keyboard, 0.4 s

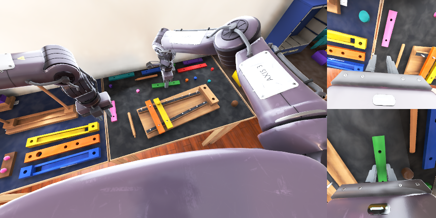R 15 589 507, 0 100 0, -18 0 98, 27. L -253 502 250, 0 100 0, 91 0 41, 30. Base. Camera 1364, 0 87 49, 100 0 0

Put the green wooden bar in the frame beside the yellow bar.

R> d3 r53 s32 e13 x27
